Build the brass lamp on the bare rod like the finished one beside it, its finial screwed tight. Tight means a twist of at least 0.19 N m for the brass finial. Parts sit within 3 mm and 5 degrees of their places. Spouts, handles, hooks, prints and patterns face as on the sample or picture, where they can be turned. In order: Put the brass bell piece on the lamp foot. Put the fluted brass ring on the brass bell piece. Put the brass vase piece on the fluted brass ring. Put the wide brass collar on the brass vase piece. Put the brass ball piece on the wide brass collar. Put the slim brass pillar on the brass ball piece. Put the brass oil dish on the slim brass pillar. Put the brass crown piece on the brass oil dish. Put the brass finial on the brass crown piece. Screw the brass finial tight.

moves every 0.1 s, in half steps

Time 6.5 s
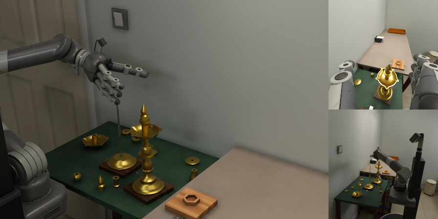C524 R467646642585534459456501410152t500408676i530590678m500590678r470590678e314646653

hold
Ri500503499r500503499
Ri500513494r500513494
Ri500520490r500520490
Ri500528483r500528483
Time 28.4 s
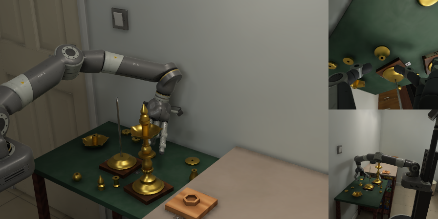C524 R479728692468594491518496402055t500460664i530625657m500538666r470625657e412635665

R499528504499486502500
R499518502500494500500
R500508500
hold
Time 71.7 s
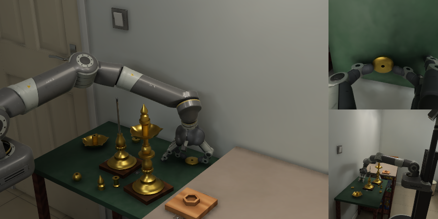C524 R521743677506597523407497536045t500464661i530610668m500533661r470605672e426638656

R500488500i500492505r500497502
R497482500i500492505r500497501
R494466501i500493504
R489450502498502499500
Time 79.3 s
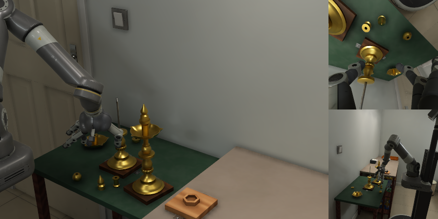C524 R435710655500591541400497508082t500439676i530624657m500544678r470625657e362586656

R469520485499466502500t500510500m500490500
R466522485497466500500t500510500m500495500
R464524489498466499500t500510500m500496500
R459530488500466500500t500512500m500498500
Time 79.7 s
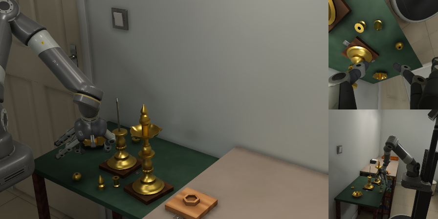C524 R427715652490592539402497481063t500450676i530624657m500537678r470625657e365589659

R457536488499466502500t500512500
R452540487497466500500t500501500m500498500
R449546488498468499500t500507499i500497503m500487497r500497503e494540528
R453548490500474500500t500504500i500501500m500500501r500499500
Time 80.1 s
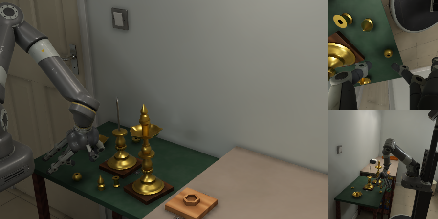C524 R416725649481592534410497457048t500458676i530624658m500530677r470624657e365595664

R465544494500482500500t500505500m500503501
R481530496500490500500t500503500i500501499r500501499
R490518497r500503497
R496510499r500503497
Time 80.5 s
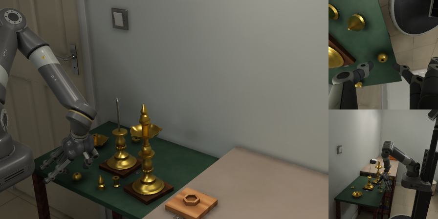C524 R411731648479592533413497451050t500461676i530623659m500535678r470621660e366601667

Ri500502498r500505496
R500502500
Ri500503497r500505496
Rr500503497
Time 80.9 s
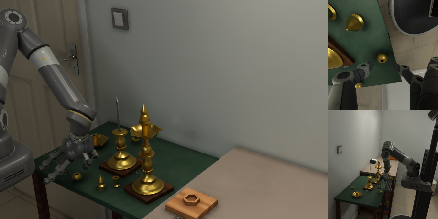C524 R411731648478592533413497451050t500462676i530622659m500535678r470624658e366601667

hold
hold
R502506501500498500500
R500514503
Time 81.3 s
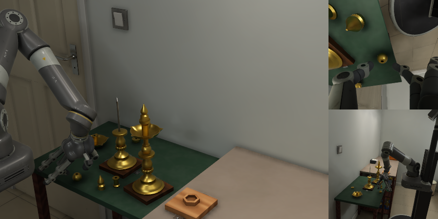C524 R411732649478592533413497451050t500462676i530622659m500535678r470625657e367602668

R499524504
R498532506
R499528504e505528514
R499520502t500504500i500502498m500495500e502522511
